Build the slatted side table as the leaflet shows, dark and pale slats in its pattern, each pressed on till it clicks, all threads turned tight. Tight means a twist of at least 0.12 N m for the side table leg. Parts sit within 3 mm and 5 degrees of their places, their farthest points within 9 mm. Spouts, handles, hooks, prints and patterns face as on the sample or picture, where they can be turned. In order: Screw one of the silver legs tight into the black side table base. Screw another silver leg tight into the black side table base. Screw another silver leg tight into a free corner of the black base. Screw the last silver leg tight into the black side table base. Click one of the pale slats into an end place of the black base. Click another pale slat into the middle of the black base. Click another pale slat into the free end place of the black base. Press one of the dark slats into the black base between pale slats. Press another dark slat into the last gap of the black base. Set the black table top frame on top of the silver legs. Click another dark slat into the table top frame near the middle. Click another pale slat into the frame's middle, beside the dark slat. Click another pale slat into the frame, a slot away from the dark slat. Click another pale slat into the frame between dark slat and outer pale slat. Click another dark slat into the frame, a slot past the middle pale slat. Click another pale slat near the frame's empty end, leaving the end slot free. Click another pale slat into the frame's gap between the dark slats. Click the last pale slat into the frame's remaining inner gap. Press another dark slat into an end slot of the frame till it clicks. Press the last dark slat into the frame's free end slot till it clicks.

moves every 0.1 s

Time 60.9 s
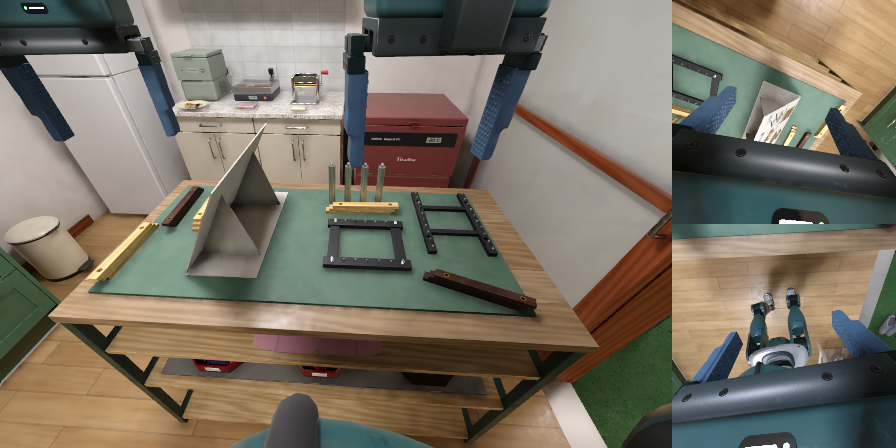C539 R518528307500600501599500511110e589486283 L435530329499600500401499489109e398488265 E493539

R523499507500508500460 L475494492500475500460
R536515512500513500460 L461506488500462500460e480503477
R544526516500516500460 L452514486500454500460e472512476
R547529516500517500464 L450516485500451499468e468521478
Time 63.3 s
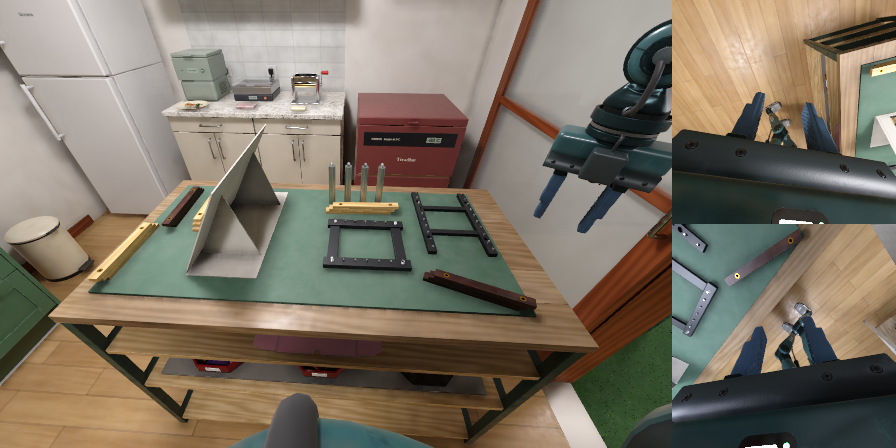C539 R585564329500600500576500435045e625522266 L315566293500600500548500588046e366525240 E493539

L485504498500485500500
L495500500500495501500
L500499501
hold
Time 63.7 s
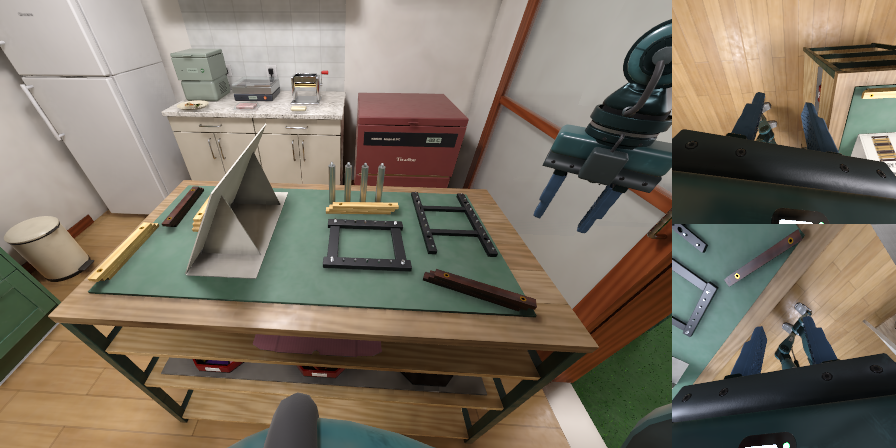C539 R585564329500600500576500435045e625522266 L311567293500600500535500594046e367524244 E493539

hold
hold
L500500500 B500500498
B501500493
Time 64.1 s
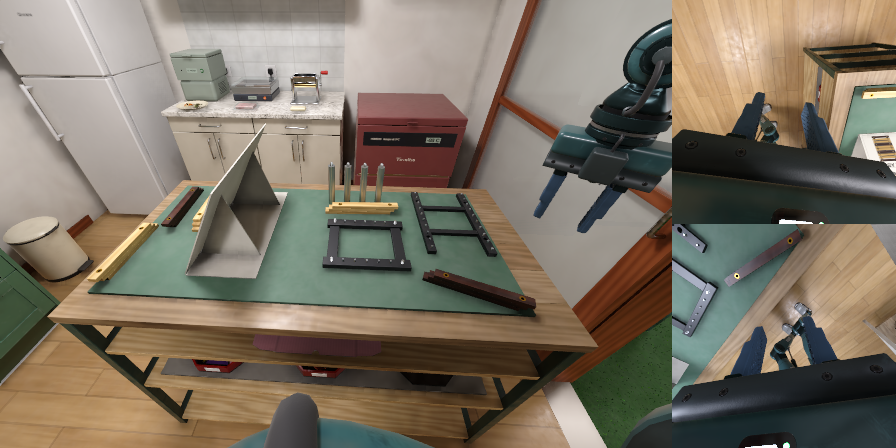C539 R585564329500600500576500435045e625522266 L311567293500600500535500593046e367524244 E493539

B503501485
B504501476
B505501468
B507501460
